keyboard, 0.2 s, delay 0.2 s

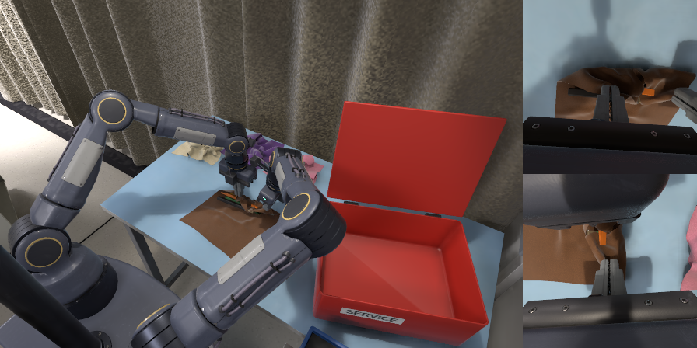R 19 813 653, -20 97 12, 54 0 84, 1. L -71 810 707, 0 100 0, 85 0 -53, 2. Base. Camera 868, 0 72 70, 100 0 0

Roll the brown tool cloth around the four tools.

R> d1 f2 s4 x1 L> a4 f2 s1 x2
